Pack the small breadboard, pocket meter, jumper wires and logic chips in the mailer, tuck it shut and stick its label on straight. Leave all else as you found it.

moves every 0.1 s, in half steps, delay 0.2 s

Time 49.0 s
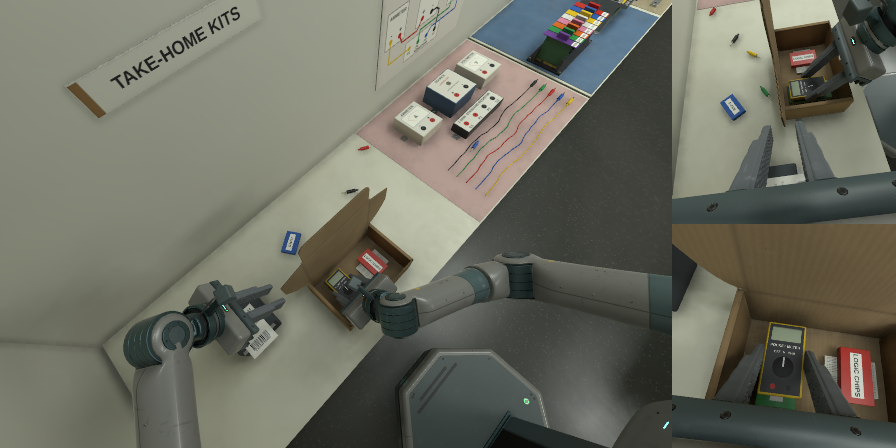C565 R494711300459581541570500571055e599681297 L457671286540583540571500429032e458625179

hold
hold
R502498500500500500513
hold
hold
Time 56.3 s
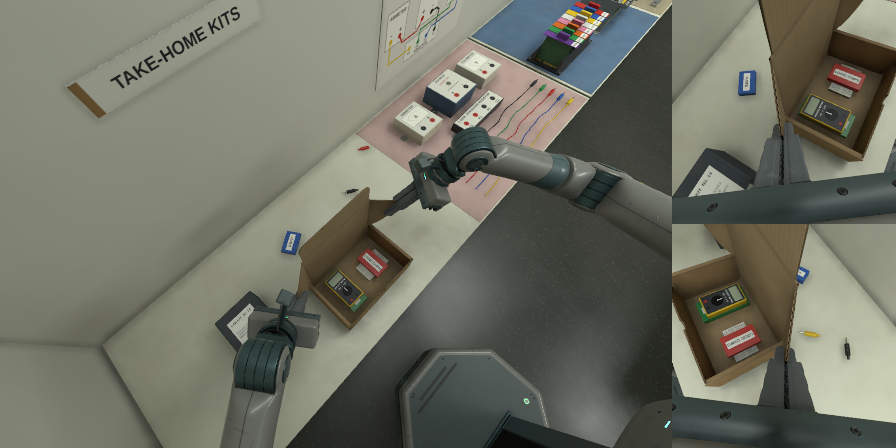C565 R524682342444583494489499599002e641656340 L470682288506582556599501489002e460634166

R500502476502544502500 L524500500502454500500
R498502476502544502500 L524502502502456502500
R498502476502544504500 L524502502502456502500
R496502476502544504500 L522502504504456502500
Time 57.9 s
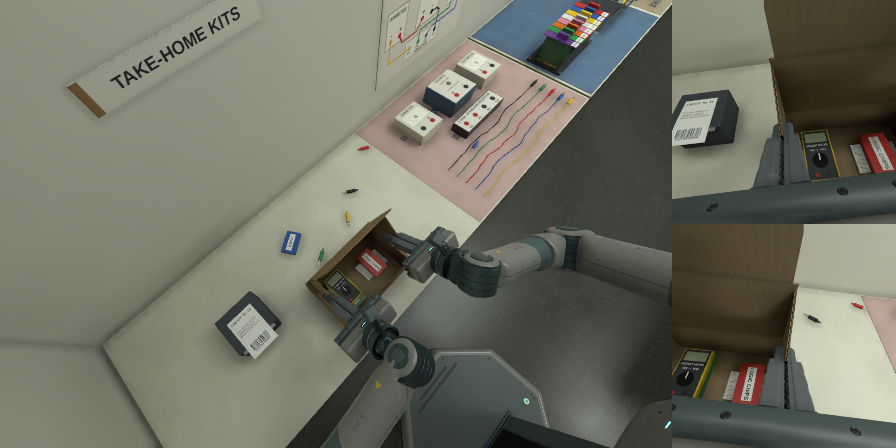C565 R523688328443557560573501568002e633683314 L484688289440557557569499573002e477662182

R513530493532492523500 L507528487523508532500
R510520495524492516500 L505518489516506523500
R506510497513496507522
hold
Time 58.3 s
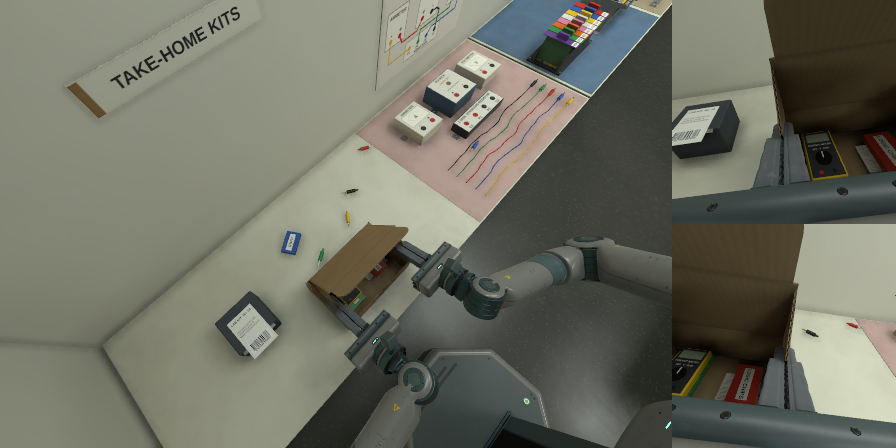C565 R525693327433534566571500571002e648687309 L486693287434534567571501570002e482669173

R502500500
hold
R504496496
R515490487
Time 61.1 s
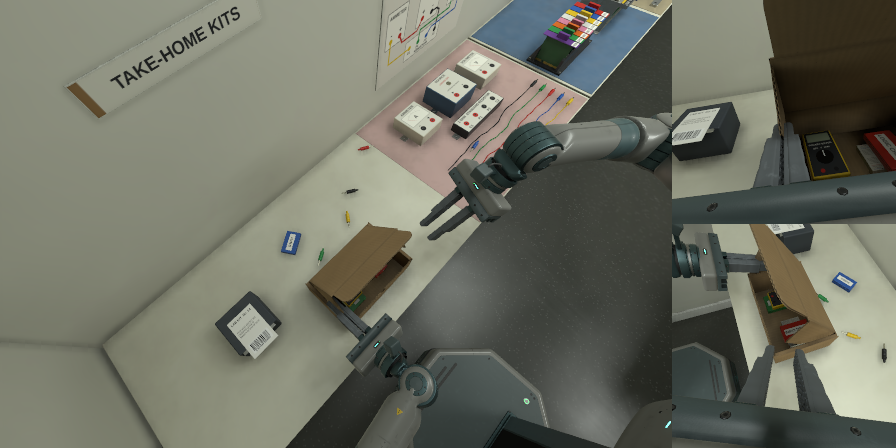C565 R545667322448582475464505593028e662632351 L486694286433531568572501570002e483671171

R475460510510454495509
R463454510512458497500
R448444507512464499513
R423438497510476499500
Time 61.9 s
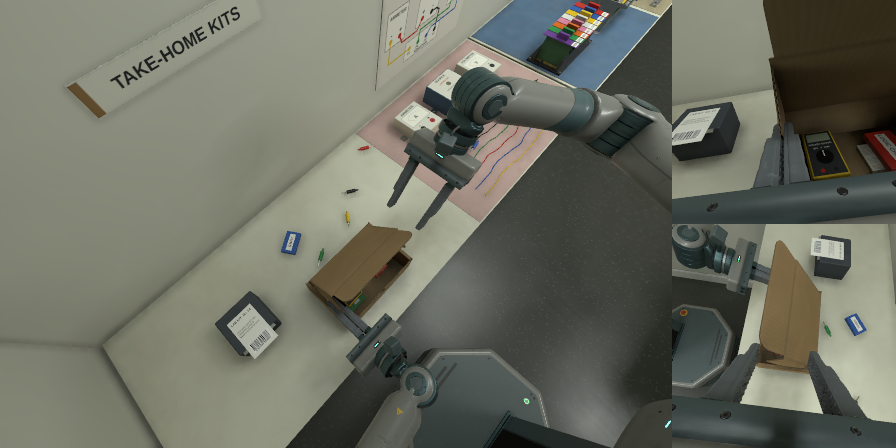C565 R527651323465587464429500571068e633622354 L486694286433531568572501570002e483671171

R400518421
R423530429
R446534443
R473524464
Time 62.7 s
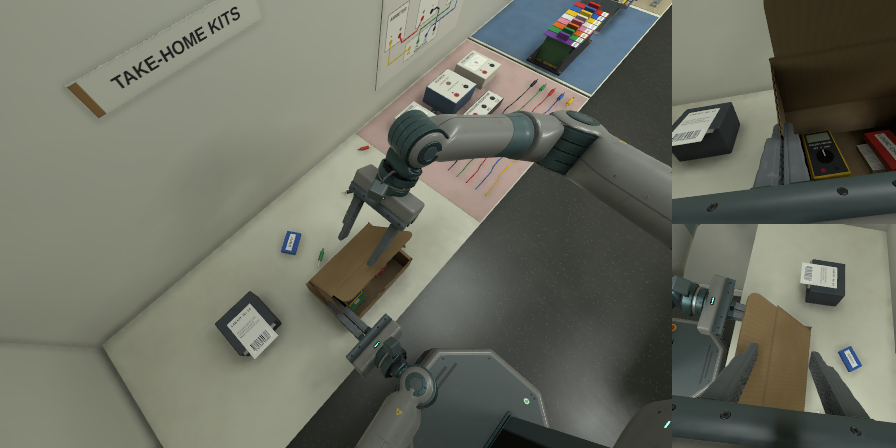C565 R502655306465587465429500571072e605623347 L486694286434531568572501570002e483671171

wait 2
R513514489
R524530480
R532544473
R528550475
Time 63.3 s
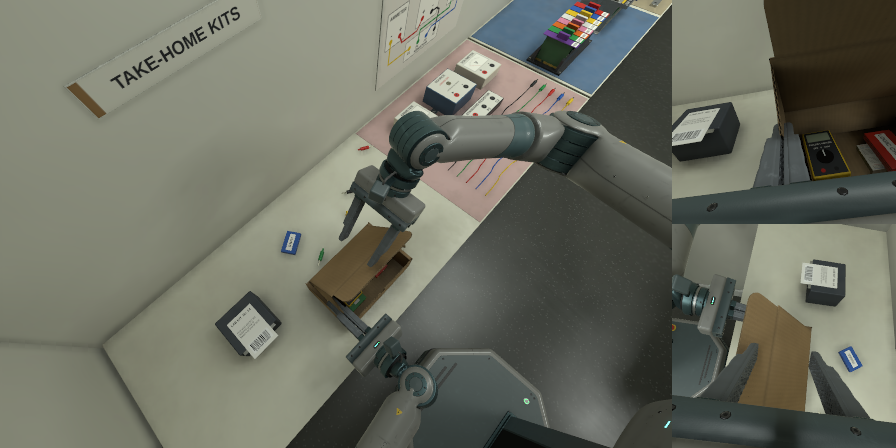C565 R503656305465587465429500571072e605623347 L486694286434531568572501570002e483671171

R522558482500500500500
R515566489
R504566500
R497564506502500500497
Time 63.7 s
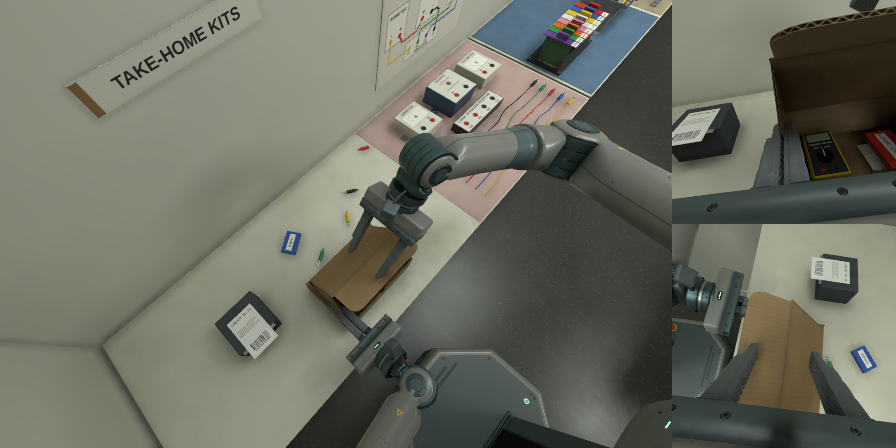C565 R507664301464586465430500571072e610629347 L486694286433530568572501570002e483671170

R491556513507500505500
R489546513511500509488
R489534513520500518500
R489522513529500525489
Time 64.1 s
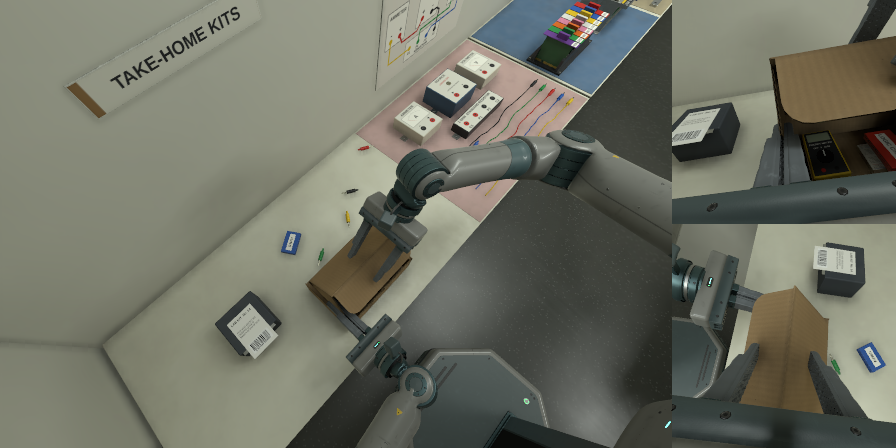C565 R507674302463586465430499571058e611634345 L486694286433531568571502570002e483671170

R491514513533500531500
R493510509531500529497
R493506507522500522500
hold
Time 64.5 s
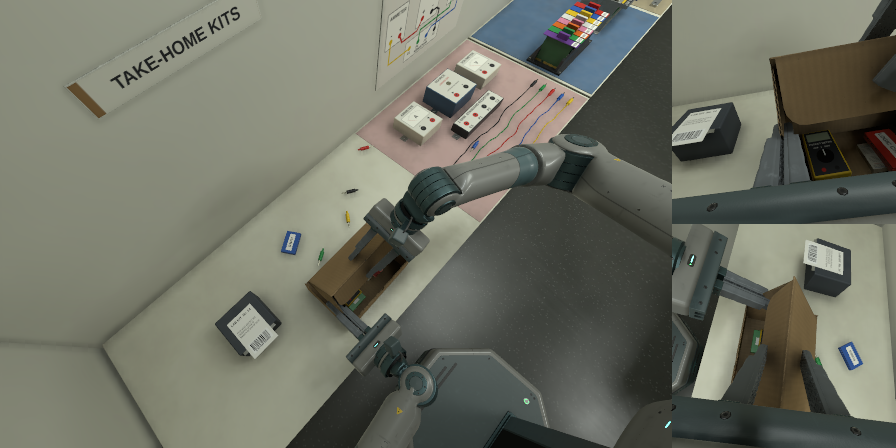C565 R505677304451584478431478569044e616638346 L486694286433531567571502570002e483671171

hold
R498500502502500502491
R500500502
R502500500500500500500 L504498500502502500520
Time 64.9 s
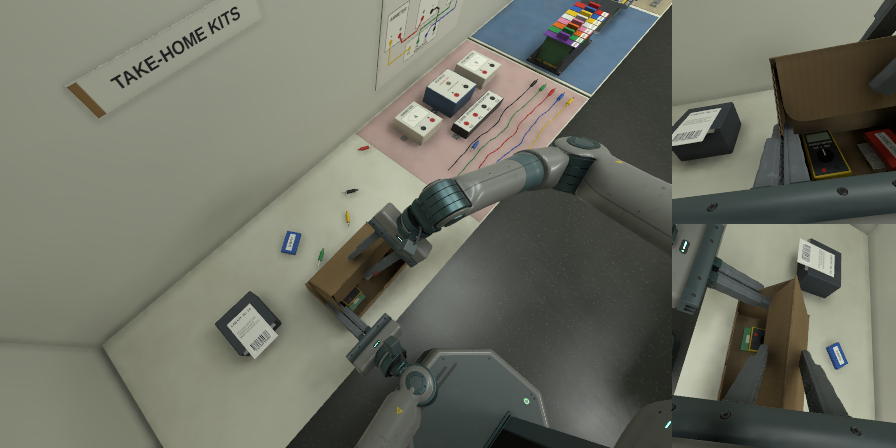C565 R504678305445582484433468567036e619640345 L486694286433531567571502570002e483671171

hold
hold
hold
L504498496
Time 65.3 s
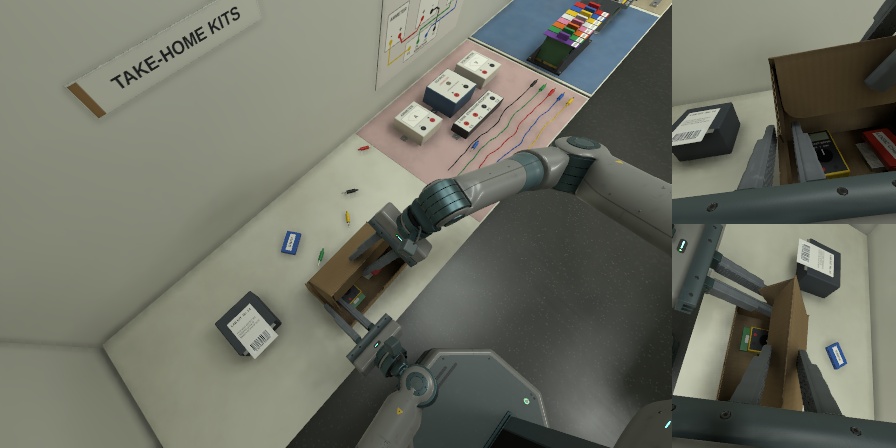C565 R504678305445582484433468567036e619640346 L486694286433531568572501570022e483671171

L516490482e497498494
L533482465e501502488
L551474447e506508481
R502502500502500502500 L562470436e514516477
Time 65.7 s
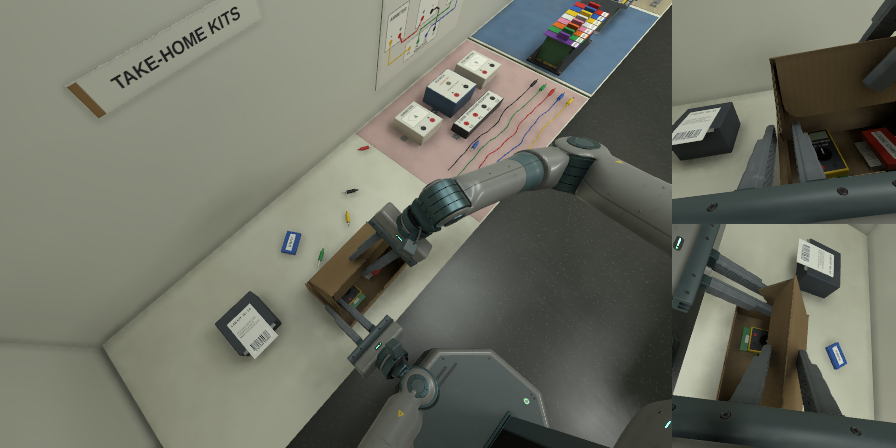C565 R504678305445582484433468567036e619640346 L487693285433531568572501570022e483671170

R509514493511502511500 L564472436e518518478
R515528487522502522500 L553474443498500502500e514514481
R522540480531500529500 L517486448495502507500e499498472
R520544480533500531500 L481496452489502515500e480478460
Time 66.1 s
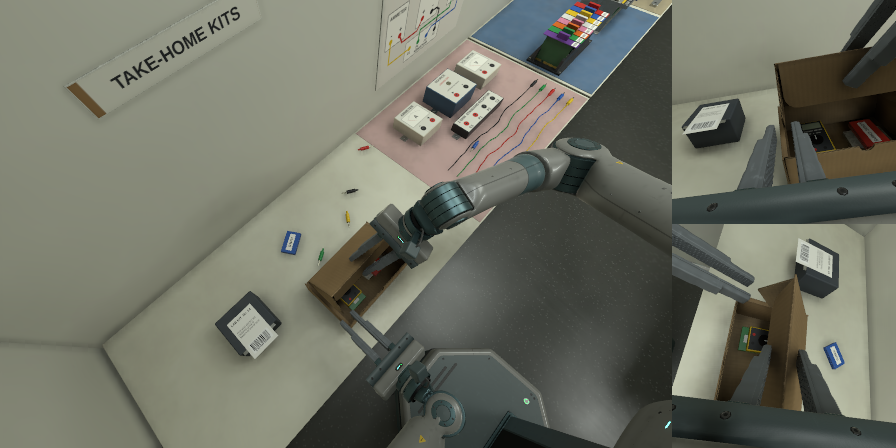C565 R504678304442580487435463566036e620641345 L497688275434531568572501569022e485673166

R518546482533500533500 L456504458482504524500
R516546482533500533500 L452506464477506532500
R515548485533500531500 L455508470473508535500
R515546485529500527500 L457508474471508537500
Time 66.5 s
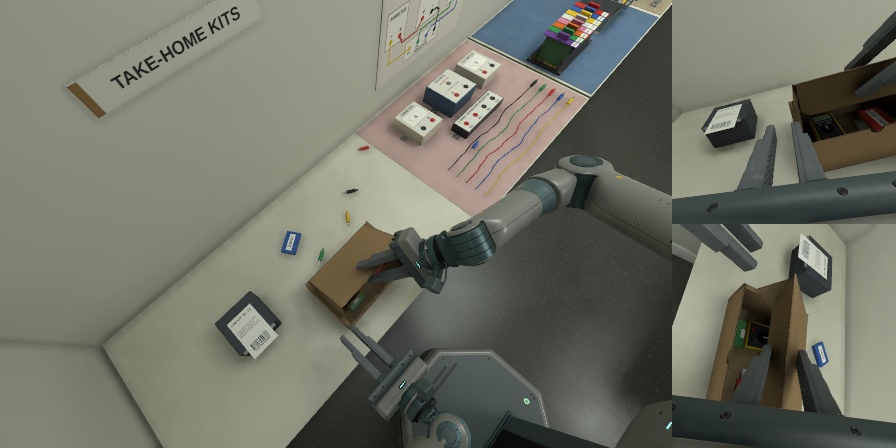C565 R508685301427569502444439557036e628651342 L495688267432529567573513568022e483671160

R515536485509500509500 L458508476471508537500e472464481
R515524485489500489510 L456508478471508537503e472464485
R511508487473500474500 L456512482471508537500e473464487
R509500489467500467505 L456514484471508535500
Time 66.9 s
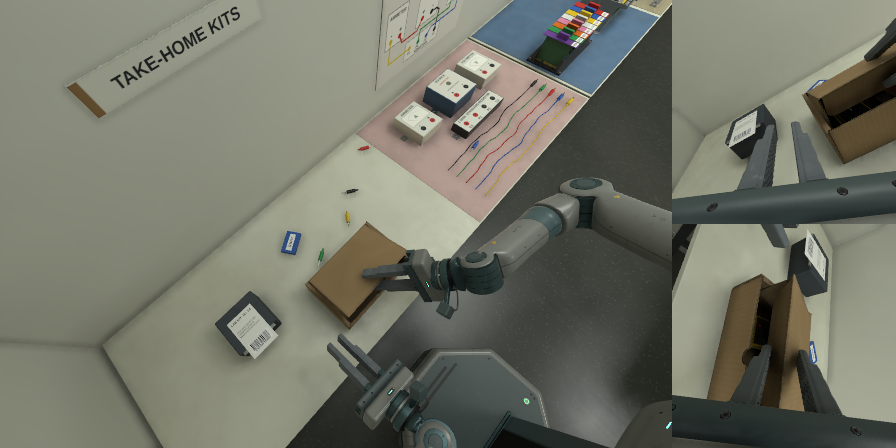C565 R510692299419558510453426548039e637663335 L487689262429525566570540559022e479665155

R509496489465498465500 L457512488471508535500
R509492489465498465506 L455512488471508535500
R511494489467500465500 L455512492471510537500
R511494489467500467506 L455512492471510537503
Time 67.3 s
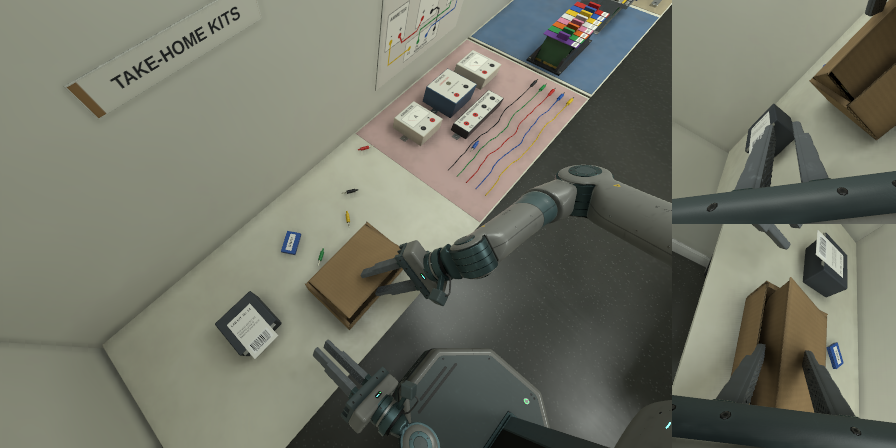C565 R512693297432573498441446560060e632656339 L479692260428521566562563547025e475659153

R513496489467500467500 L455512492471508537500e482472498
R513500487467500467509 L455510494471508535500
R515512487467500467500 L455510494471508535500
R513524487471500469504 L455510494471508535500
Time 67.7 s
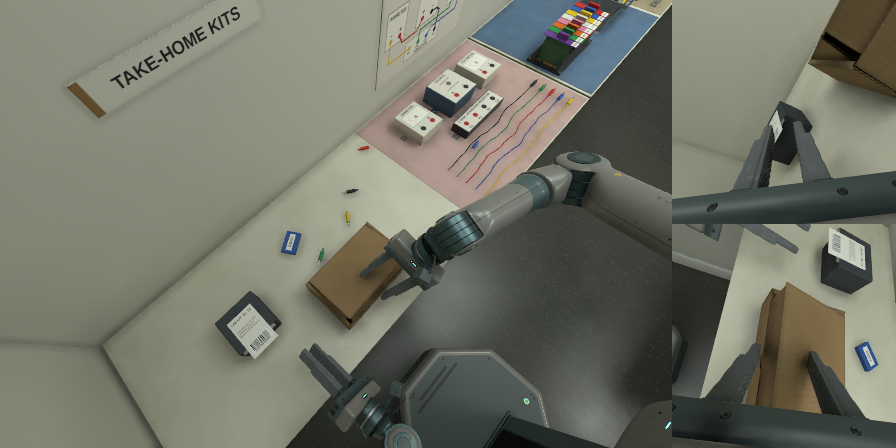C565 R513692296447583482432472568075e626649343 L471694258427517566547582532028e472655151

R511532489476500476500 L457510494471508535500
R507530493482500484500 L455508494471508537500
R506522495489500491500 L453508494471508537500e484474500
L451510495471508535500
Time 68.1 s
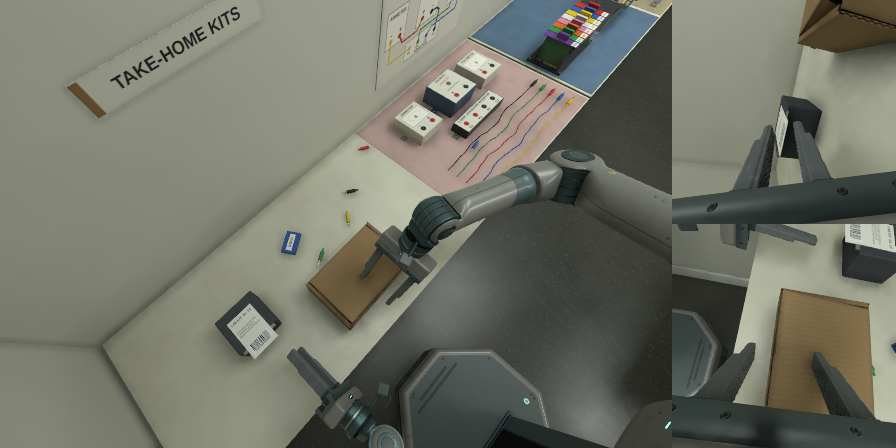C565 R515696294462586468430495571079e621647343 L463696258427513568530594514028e470650150

L447508495477508528500
L445510497480506522500
L459506496
L480502500495502507500
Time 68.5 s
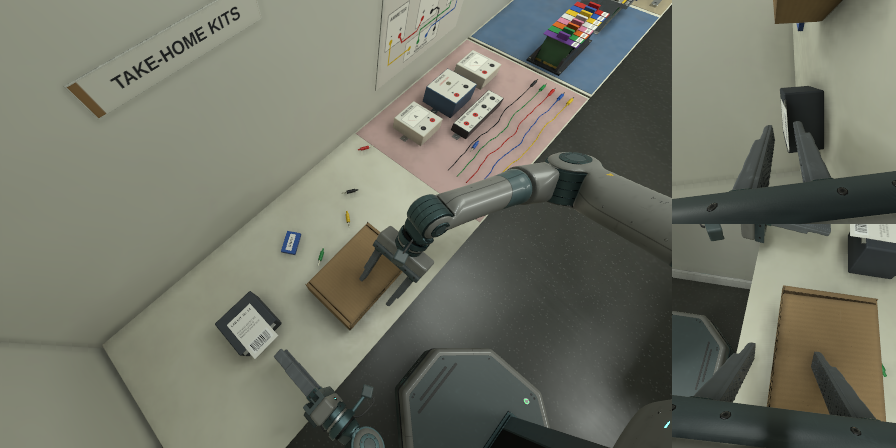C565 R515698294464586465430499571079e620648342 L454698257429509569510599498028e467646149

hold
hold
hold
hold
hold
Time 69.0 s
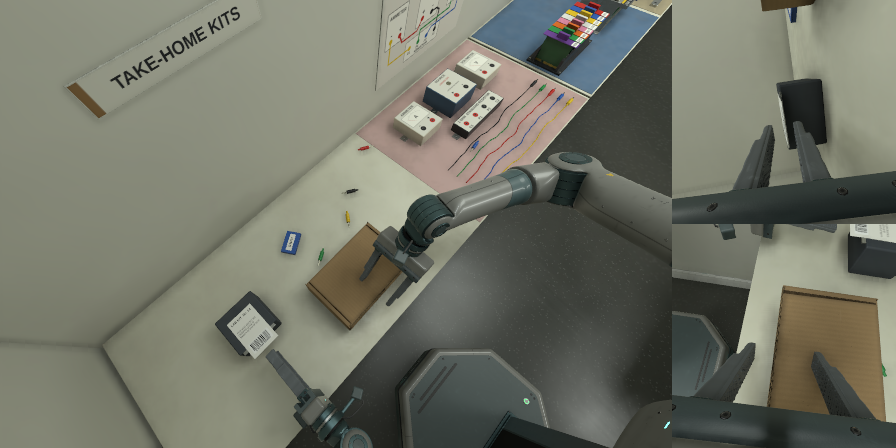C565 R515698294464586465430499571079e620648342 L450699257429509570506600494028e466644148

L504498502
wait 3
R508486517 L489498511
R512468541498500500475e514472519 L478498522500500500497
R513452575496500502500 L470498527
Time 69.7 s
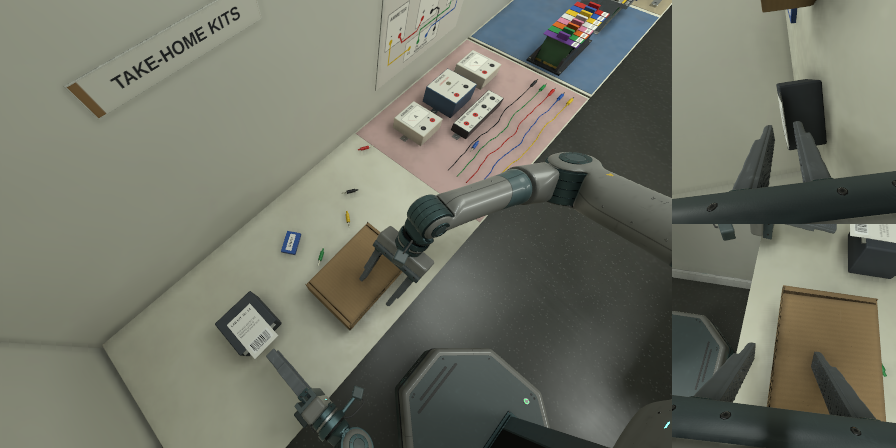C565 R515698294464586465430499571079e620648342 L450699257429509570506600494028e466644148

R513448599494500505468 L476500524
R511452613493500507500 L482500520e496496520
R505454616493500509500 L485498515e496496520
R500460606495500507500 L491498511
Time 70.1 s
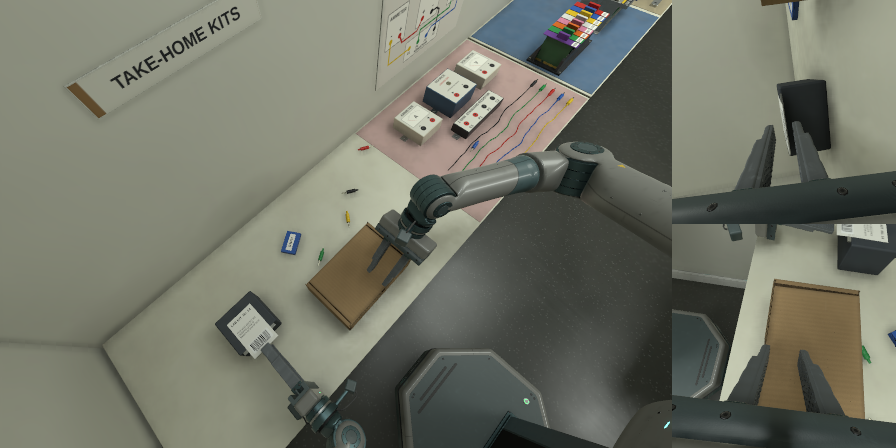C565 R517692304463585463430500571026e625643346 L446699261429509570506600494025e466644151

R498466587497500506500 L496500504500500500475
R499478554 L500498500
L502496498
R502496504500500500500
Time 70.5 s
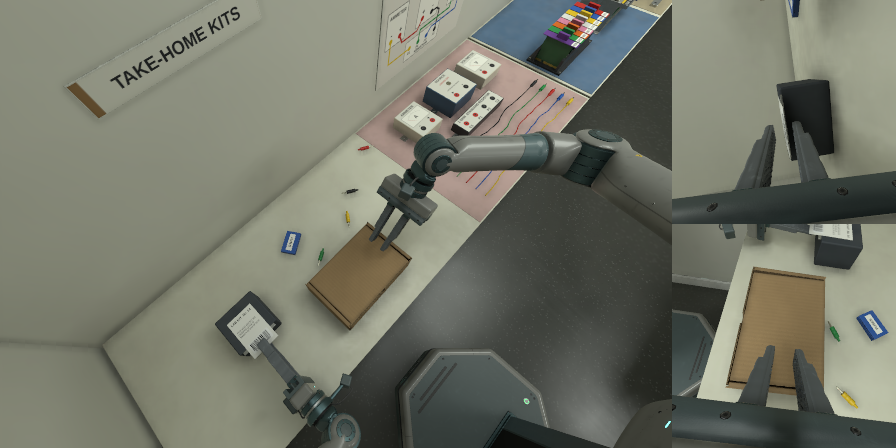C565 R517685323460582460429500571027e629638349 L443700263429509570506600494020e465644153

L502494498
L502480498
L504462498
L506446495
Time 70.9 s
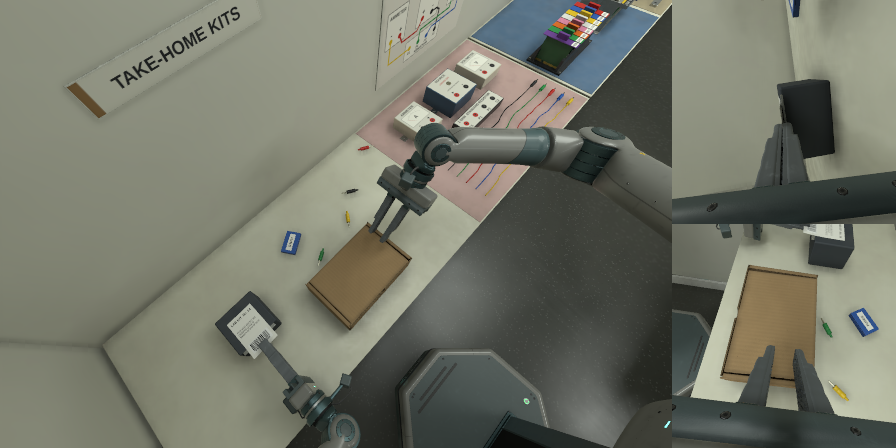C565 R517684326459582459429500571027e629637349 L443699263429509570506600494000e465643153

L507438493
L511430489e488466483
L519428484e488464479
L522426480e490464475
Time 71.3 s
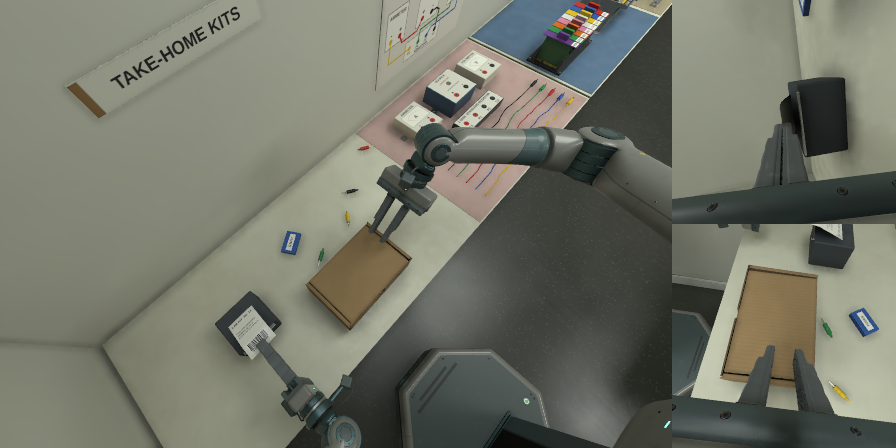C565 R517684326459582460429500571027e629637349 L444692263429509570506600494000e464640150

L524430480e494470474
L517450484
L509474491
hold
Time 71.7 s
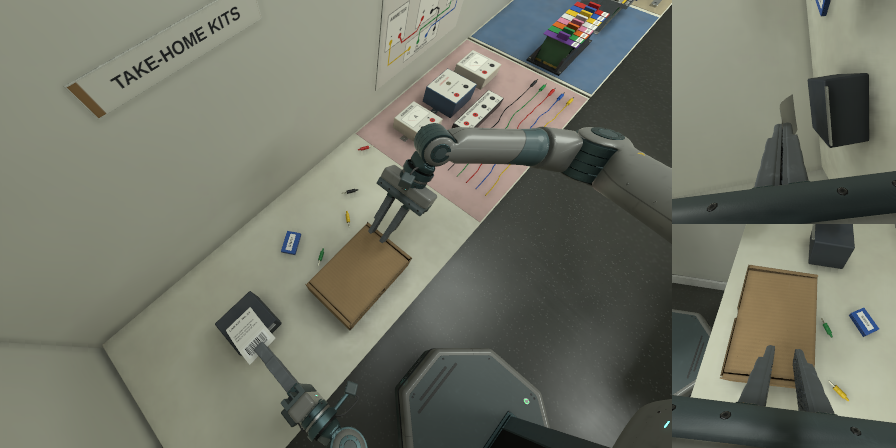C565 R517684326459582460429500571027e629637349 L447680260429509570506600494000e462634145

hold
hold
L536500521
L570500542
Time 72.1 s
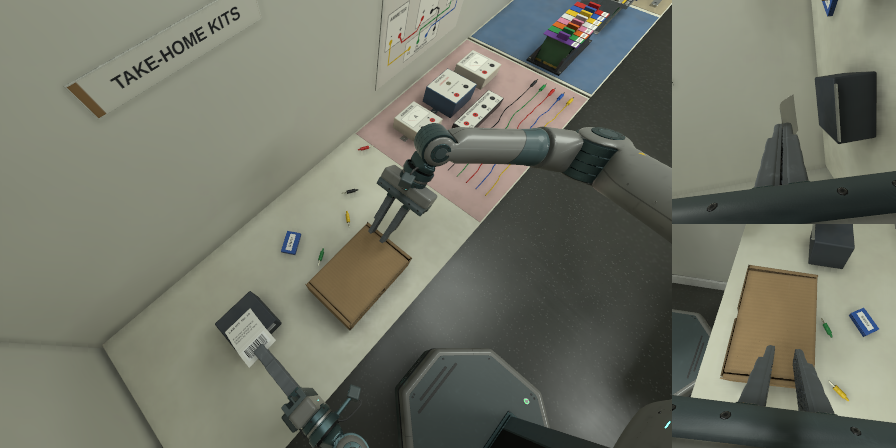C565 R517684326459582460429500571027e629637349 L448677259429509570506600494000e462632144

R502498500 L602502563e507556596
L611502572e513562613
L616504577e522566622
L618506579e532570626
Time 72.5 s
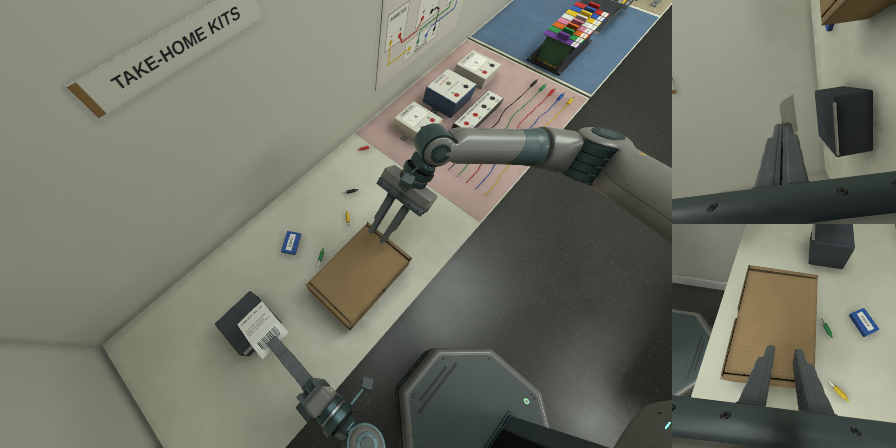C565 R517684326459582460429500571027e629637349 L457677264429509570506600494000e463638152

L616508577e542570627
L614512578e550566624
L614516578500500496500e560564621
L614516580497500494500e566558618
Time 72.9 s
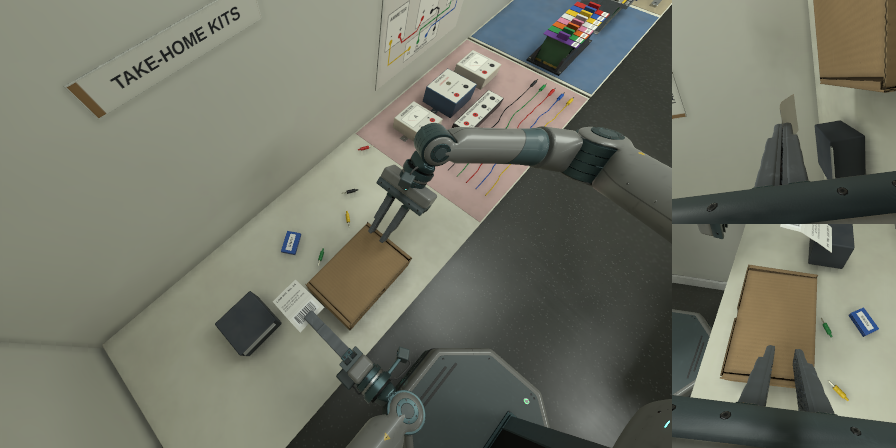C565 R517684326459582460429500571027e629637349 L477678278429509570506600494000e468649173

L614512578495500490500
L611506574493500491500e583564593
L596504561491500493500e584566564
L575506545e576564537
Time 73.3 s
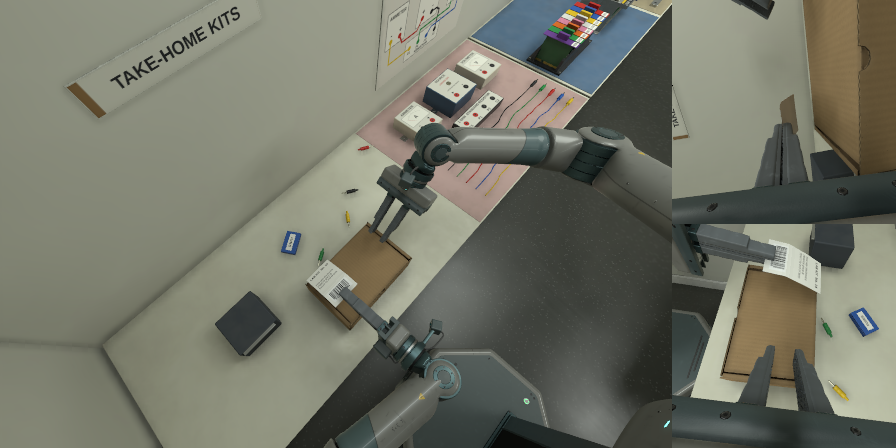C565 R517684326459582460429500571027e629637349 L496681292429512569509599493000e479660193

L544518524496500498500e551544513
R495500492 L521534508
R477508474 L506544499
R455520452 L501544494
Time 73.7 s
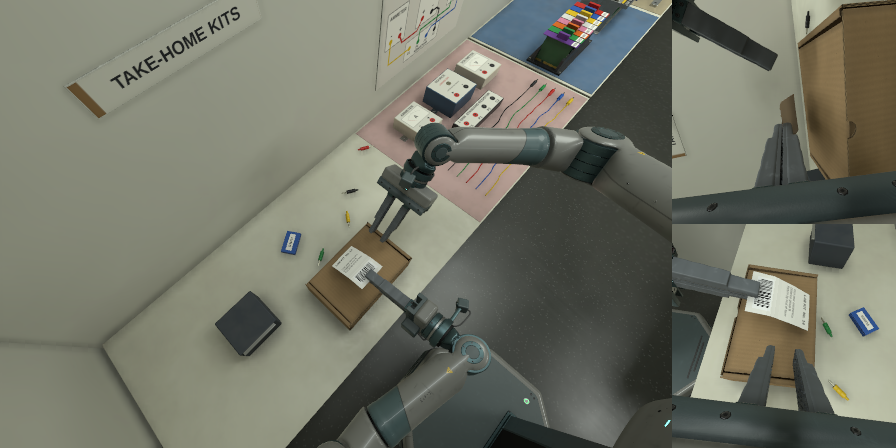C565 R517684326459582460429500571027e629637349 L510683301429517568512599488000e492671202

R440530435500498500500 L503540494500502500500
R433532430 L505536491
R440530435 L505532491
R449524447 L505526493
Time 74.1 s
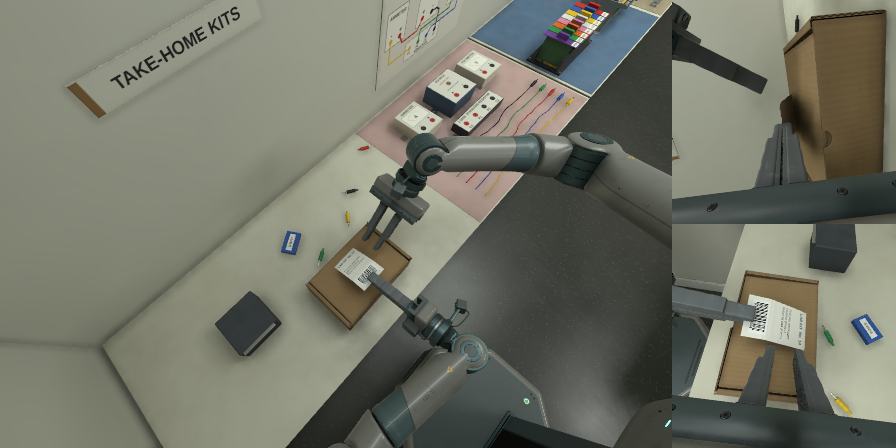C565 R511687320460582459429500571027e623640347 L511691301429517568512599488000e495674200

R469514465 L504518496
hold
hold
hold
